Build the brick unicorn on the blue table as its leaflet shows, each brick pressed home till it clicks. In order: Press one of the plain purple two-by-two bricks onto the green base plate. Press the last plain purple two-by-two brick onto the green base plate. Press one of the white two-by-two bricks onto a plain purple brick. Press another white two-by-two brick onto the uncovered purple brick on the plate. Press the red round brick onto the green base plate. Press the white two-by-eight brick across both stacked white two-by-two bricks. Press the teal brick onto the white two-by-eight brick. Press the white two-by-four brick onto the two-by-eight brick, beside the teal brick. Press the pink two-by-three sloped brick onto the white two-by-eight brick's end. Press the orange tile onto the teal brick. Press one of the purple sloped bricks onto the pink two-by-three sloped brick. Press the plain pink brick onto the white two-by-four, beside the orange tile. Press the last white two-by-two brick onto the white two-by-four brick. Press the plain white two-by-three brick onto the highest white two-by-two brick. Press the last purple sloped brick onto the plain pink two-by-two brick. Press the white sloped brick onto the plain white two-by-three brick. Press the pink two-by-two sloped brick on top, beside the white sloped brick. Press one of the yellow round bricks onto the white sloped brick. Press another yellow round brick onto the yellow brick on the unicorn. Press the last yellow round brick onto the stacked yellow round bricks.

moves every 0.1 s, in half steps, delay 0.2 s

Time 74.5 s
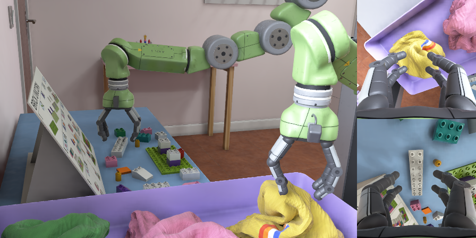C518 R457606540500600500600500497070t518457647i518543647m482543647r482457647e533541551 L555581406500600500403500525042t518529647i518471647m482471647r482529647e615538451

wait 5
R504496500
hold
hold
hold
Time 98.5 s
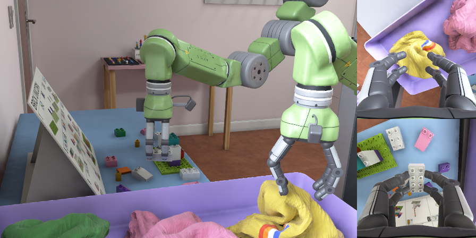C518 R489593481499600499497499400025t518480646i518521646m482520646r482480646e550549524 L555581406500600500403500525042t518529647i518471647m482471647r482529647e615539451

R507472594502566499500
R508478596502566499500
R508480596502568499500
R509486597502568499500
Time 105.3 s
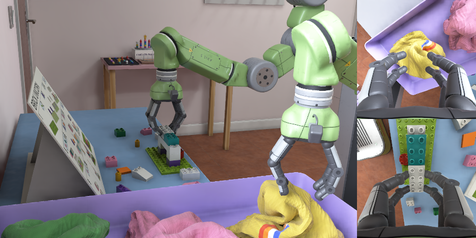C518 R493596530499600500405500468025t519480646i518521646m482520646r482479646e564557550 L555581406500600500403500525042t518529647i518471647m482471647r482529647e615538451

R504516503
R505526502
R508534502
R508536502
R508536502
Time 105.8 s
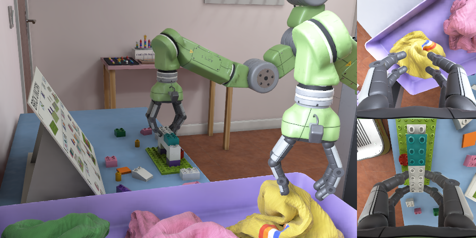C518 R493597530499600500405499468025t519480646i518521646m482520646r482480646e564558550 L555581406500600500403500525042t518529647i518471647m482471647r482529647e615538451

hold
hold
R505528502t500515495i500477492m500478492r500521493
R505520502501500497500t500501500i500500501m500500501r500501500
R504512503t500499500r500499500
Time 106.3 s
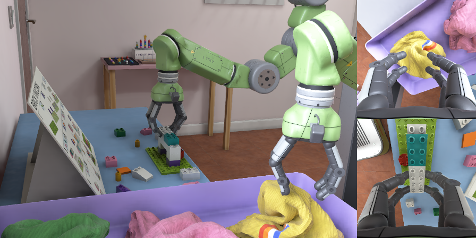C518 R493598530498600500405498468025t519481645i518522646m482521645r482480645e564559550 L555581406499600500403500525042t518529647i518471647m482471647r482529647e615539450

R504506503500500500500t500499500i500501500m500501500r500499500
R501492502t500498500i500500499m500500499r500499500
R501484502499500503500t500498500i500501499m500501499r500498500
R503474501t500490501i500508500m500508500r500491501
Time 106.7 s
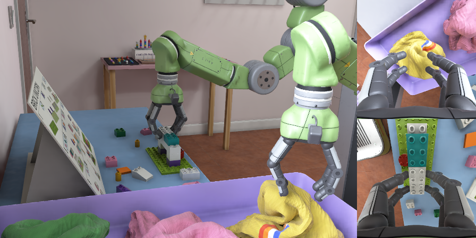C518 R493599530499600500405499468029t519479645i518524647m482524646r482478645e565559551 L555581406500600500403500525042t518529647i518471647m482471647r482529647e615539450

R504468498t500485501i500514501m500514501r500484501
R504464486501494502500t500482501i500516501m500517501r500482501
R509462470503488501500
R518470448504480500500
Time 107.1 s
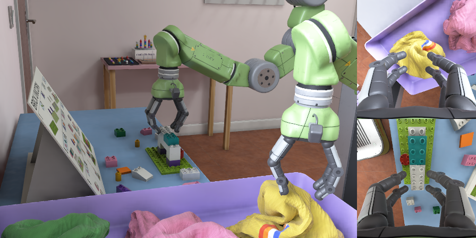C518 R493594530497600500405497468046t519469646i518531647m482531646r482470646e565557550 L555581406500600500403500525042t518529647i518471647m482471647r482529647e615538451

R523480429504474500500
R527492418503470501500
R527498415503468501500
R527504415503468501500
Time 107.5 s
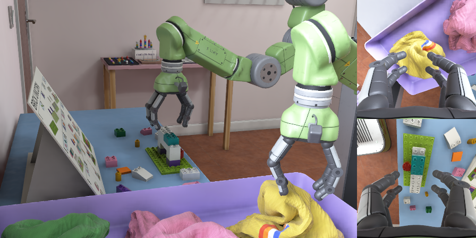C518 R496588520497600502410498456069t519458647i518542647m482542647r482458647e565553546 L555581406500600500403500525042t518529647i518471647m482471647r482529647e615538451

R527508415504468503500
R528514417504468503500
R528516417501470502500
R527522418501470502500
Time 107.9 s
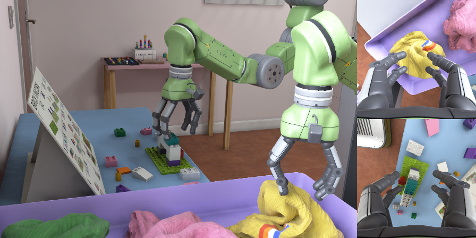C518 R501589501495600504424499436069t519457647i518542647m482543647r482458647e565553539 L555581406500600500403500525042t518529647i518471647m482471647r482529647e615538451

R526528421502470504500
R523536429502472504500
R521544441501476502500
R514544463498486501500
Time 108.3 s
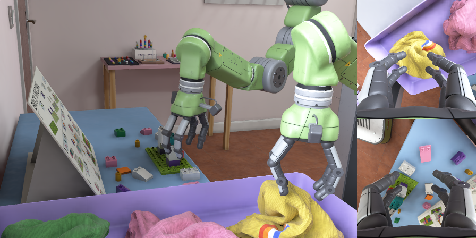C518 R506594483493600506440500420069t519457647i518542647m482543647r482458647e565554530 L555581406500600500403500525042t518529647i518471647m482471647r482529647e615538451

R508538485498494501500
R503526496
R501514502
R500506504498500501500
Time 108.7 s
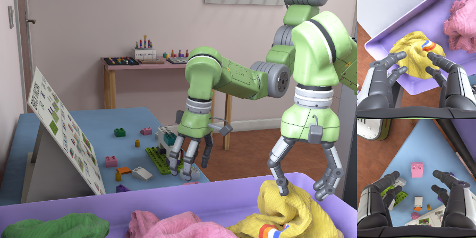C518 R509603474491599506450500413069t519457647i518542647m482543647r482458647e566557526 L555581406500600500403500525042t518529647i518471647m482471647r482529647e615538451

hold
hold
hold
hold
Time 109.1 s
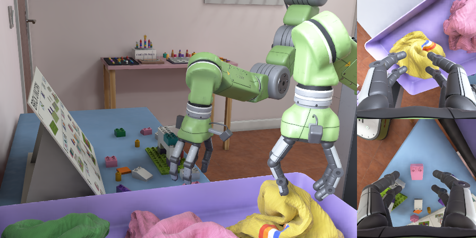C518 R509606474491599505450500413069t519457647i518542647m482543647r482458647e567558527 L555581406500600500403500525042t518529647i518471647m482471647r482529647e615538451

R500512500t500505500i500495500m500495500r500506500
R500524500t500511500i500489500m500489500r500511500
R498526501t500512500i500488500m500488500r500512500
R499524503t500512500i500488500m500488500r500512500
R501518502t500512500i500487500m500488500r500512500
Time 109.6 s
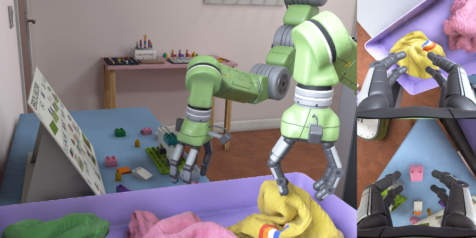C518 R509608474491599505450500413059t519463647i518538647m482538647r482462647e567558527 L555581406500600500403500525042t518529647i518471647m482471647r482529647e615538451

R501510502t500513500i500487500m500487500r500512500
R501504502t500513500i500487500m500487500r500512500
Rt500505498i500492497m500493498r500506498
Rt500516493i500475489m500480491r500519491
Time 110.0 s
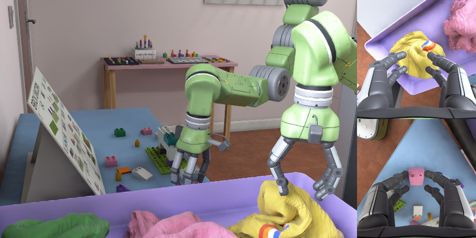C518 R509612474491599505450500413029t519478647i518523647m482523647r482477647e567559527 L555581406500600500403500525042t518529647i518471647m482471647r482529647e615538451

R501500502t500526486i500461478m500469481r500531482
R501486502t500530484i500458475m500470481r500530481
R501468502500496500500t500532483i500455474m500476485r500525485
R501448506500486500500t500531484r500524486
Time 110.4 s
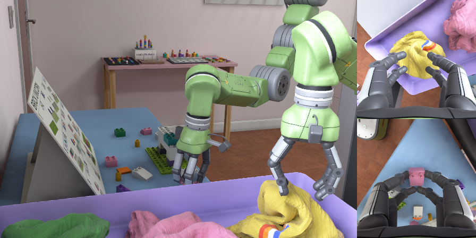C518 R509612474491599505450500413025t519480647i518521647m482505641r482494640e567559527 L555581406500600500403500525042t518529647i518471647m482471647r482529647e615539451

R499436514500472500500
R494438523500452500500
R494450531500434500500
R494460535502426499500
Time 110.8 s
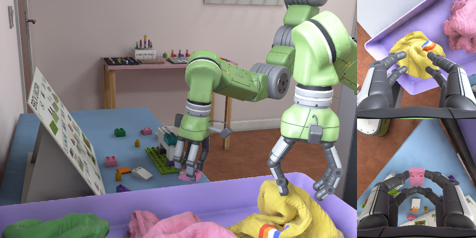C518 R509603475490599504460499408025t519481646i518521647m482505641r482495640e567557528 L555581406500600500403500525042t518529647i518471647m482471647r482529647e615538451

R492466536503424501500
R491472534501422502500
R493478533500422500500
R491480534502424499500
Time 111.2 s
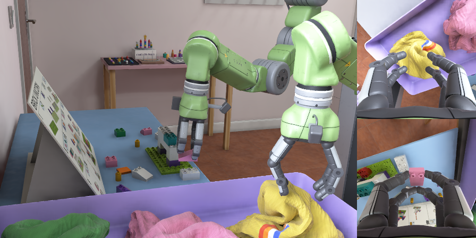C518 R507594482489599499511500401025t519481646i518521647m482505641r482495640e568555532 L555581406500600500403500525042t518529647i518471647m482471647r482529647e615538451

R491480534502424499500
R491482534500422500500
R491486534500422500500
R491488534500422500500
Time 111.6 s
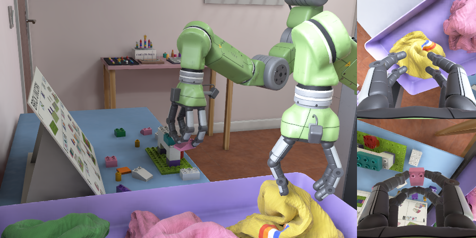C518 R505589488492599493563500422025t519481646i518521647m482505641r482495640e568553537 L555581406500600500403500525042t518529647i518471647m482471647r482529647e615538451

R491488534500424500500
R491490534501424502500
R492492532501424502500
R493498529502430499500
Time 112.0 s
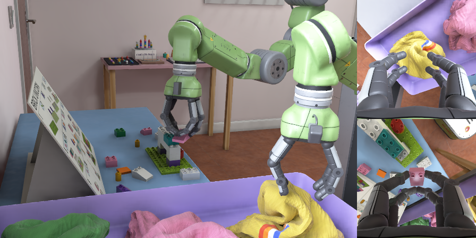C518 R503586495497599489595499469025t519481646i518521647m482505641r482495640e567549541 L555581406500600500403500525042t518529647i518471647m482471647r482529647e615538451

R493502526502440499500
R496510518500460500500
R499516512498476501500
R501516506
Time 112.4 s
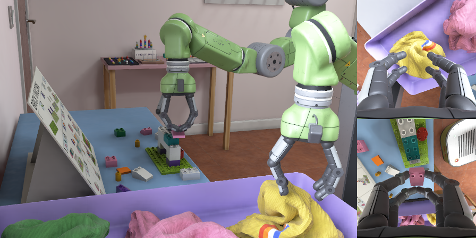C518 R501586502503599490598499519025t519481646i518521647m482505641r482495640e565544543 L555581406500600500403500525042t518529647i518471647m482471647r482529647e615538451

R501512502
R502506499501500502500
hold
hold
